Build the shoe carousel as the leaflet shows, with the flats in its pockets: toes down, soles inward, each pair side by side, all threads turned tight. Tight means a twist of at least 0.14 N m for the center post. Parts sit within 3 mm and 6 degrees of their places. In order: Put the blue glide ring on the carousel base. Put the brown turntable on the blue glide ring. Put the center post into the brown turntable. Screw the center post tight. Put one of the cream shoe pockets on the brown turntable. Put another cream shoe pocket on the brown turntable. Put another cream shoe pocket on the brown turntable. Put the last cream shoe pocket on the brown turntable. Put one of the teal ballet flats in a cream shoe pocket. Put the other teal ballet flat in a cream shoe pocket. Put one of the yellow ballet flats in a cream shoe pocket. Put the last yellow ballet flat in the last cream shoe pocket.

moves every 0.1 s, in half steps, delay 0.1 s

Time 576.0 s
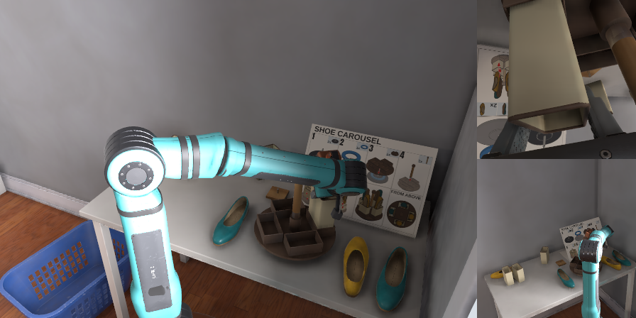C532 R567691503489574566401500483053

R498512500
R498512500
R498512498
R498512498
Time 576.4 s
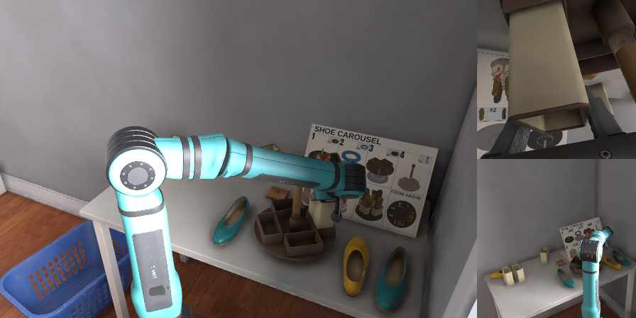C532 R567693503489574566401500483053

R498512498
R498512498
R498512500
R498508500
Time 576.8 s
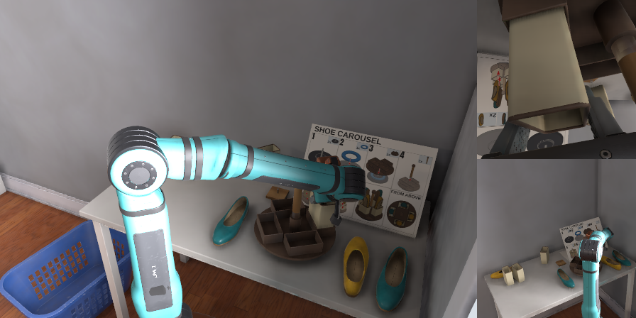C532 R567696503489574566401500483053

hold
R498500498500500500500
hold
hold
R498498498500500500515
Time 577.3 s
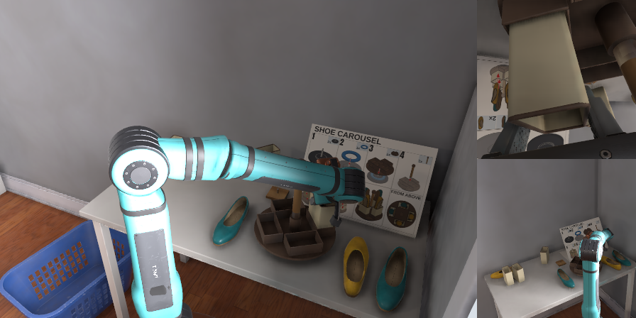C532 R567697503489574566401500483053

hold
hold
hold
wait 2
R499474496500500500533
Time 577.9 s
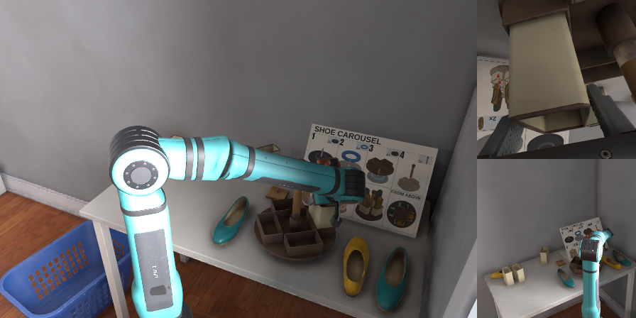C532 R567697503489574566401500483068

R499450492
R500418486
R502404488500498500500
R508406512500494500500
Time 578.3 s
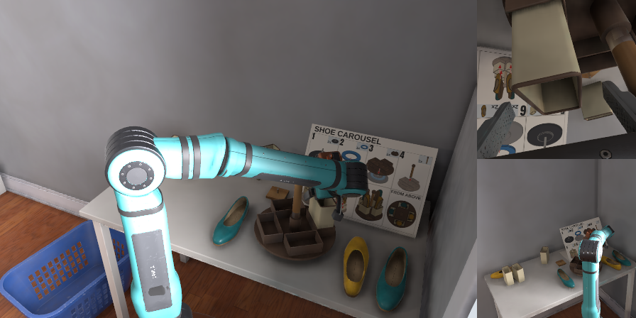C532 R567689502489574566401500483101

R515420543500490500500
R513440586500484500500
R504456617500480500500
R475470636502474500500
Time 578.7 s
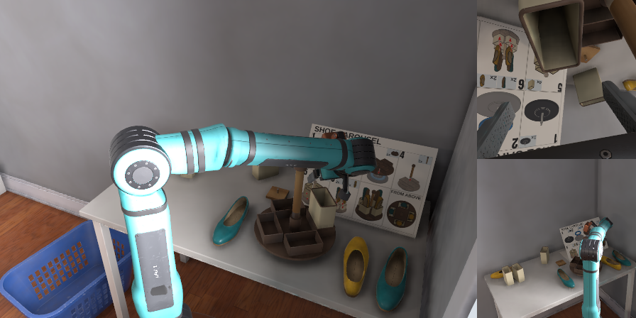C532 R570676510485575565403500477101

R443478638502472500500
R409484626502470501500
R385486609502470501500
R368488593502468501500
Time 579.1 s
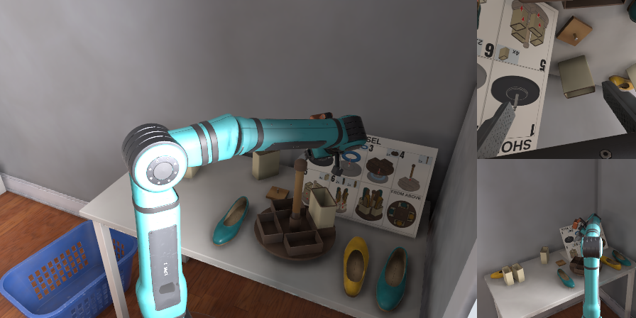C532 R561673532475575561407500462101

R358492582502466501500
R351494574502464501500
R347496567502462501500
R346498563502462501500
